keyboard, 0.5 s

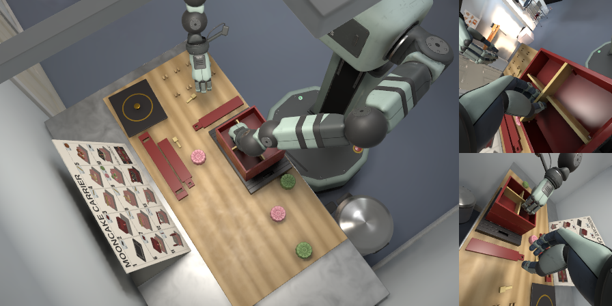R -103 1176 635, 0 100 0, 9 0 -100, 22, tips 12 22 105, 18 57 105, 3 57 105, -11 57 102. L 11 1235 462, 8 99 -11, 48 -13 -87, 0, tips 14 -33 104, 19 -46 103, 4 -45 101, -10 -56 102. Base. Camera 1351, -3 94 33, 100 3 0

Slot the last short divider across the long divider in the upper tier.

R> x1 L> f11 k1
